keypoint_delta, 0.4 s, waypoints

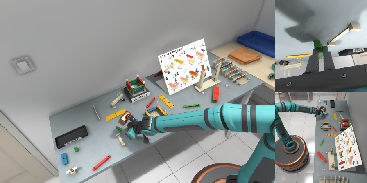R -150 866 604, -65 66 37, -49 0 -87, 11. Base. Camera 902, -6 67 74, 100 9 0

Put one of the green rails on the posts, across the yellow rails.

R549432532477501460495501477 B500500500
